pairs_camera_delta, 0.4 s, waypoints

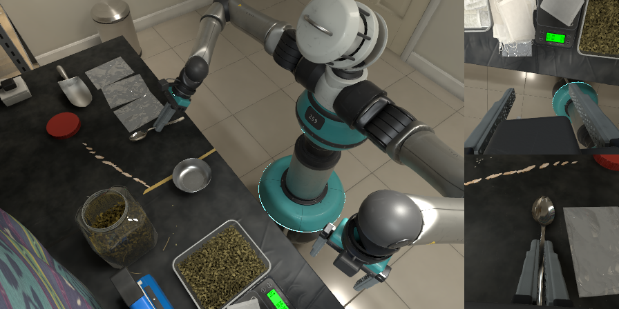R -237 -91 1029, -59 70 41, -52 -72 47, 6. L 190 205 580, 0 55 83, -76 -55 36, 80. Camera 822, 0 -55 -83

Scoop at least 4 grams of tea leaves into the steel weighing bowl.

R: position x=+10 y=-8 z=-30 rotation rx=+0.0 ry=+0.3 rz=+0.4 grip=-6 | L: position x=+1 y=-1 z=+0 rotation rx=+0.1 ry=+0.3 rz=+0.1
